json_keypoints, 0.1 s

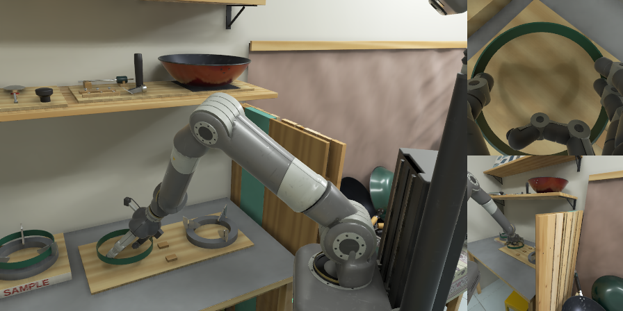R 721 -243 68, 62 -14 -77, -23 -97 0, 135, tips 0 -81 175, 30 71 178, 0 78 180, -30 -25 119. Base. Camera 216 776 809, 14 -93 -35, -99 -16 4
{"arm": {"points": [646.1, -226.2, 160.3, 738.5, -168.0, 68.2, 702.9, -318.9, 67.7], "thumb": [0.0, -80.7, 175.5], "index": [30.3, 70.6, 178.2], "middle": [0.0, 77.6, 180.3], "ring": [-30.3, -25.2, 119.1]}, "base": [0.0, 0.0, 0.000]}

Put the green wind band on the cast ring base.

{"arm": {"points": [608.7, -250.8, 193.1, 707.8, -193.6, 99.6, 651.7, -356.5, 99.3], "thumb": [0.0, -97.4, 169.2], "index": [30.3, 70.7, 178.3], "middle": [0.0, 99.4, 172.6], "ring": [-30.3, -25.2, 119.4]}}
